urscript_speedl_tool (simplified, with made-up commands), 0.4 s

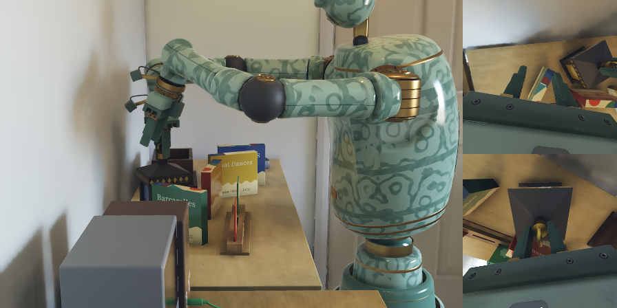R -189 370 1664, 1 100 -1, -59 1 81, 26. L -195 294 1472, -37 92 12, 32 1 95, 46. Base. Camera 1310, 0 22 98, 100 0 0

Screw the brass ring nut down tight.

right: speedl(in_tool([0.000, 0.000, 0.000, 0.00, -0.01, -1.61]), a=5)
right: rq_move(163)
left: speedl(in_tool([0.000, 0.000, 0.000, 0.00, 0.00, 0.00]), a=5)
left: rq_move(147)
set_base([0.000, 0.000, 0.000])
